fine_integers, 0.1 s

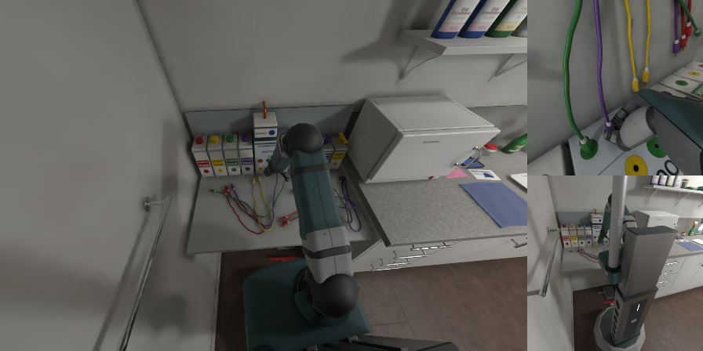R 696 -29 899, 64 -57 -52, 20 77 -61, 2, tips 15 36 123, 16 60 125, 7 45 63. Base. Head -10 49. Camera 16 160 1661, 64 -11 -76, -17 -99 0
69620,-2930,89903,-640,22516,-8736,159,1476,3589,12323,1601,6010,12479,653,4486,6272,0,0,0,-1690,8609

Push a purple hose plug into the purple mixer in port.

69639,-2925,89893,-608,22491,-8756,231,1476,3389,12323,1601,6210,12479,644,4492,6264,14,0,-4,-1712,8611
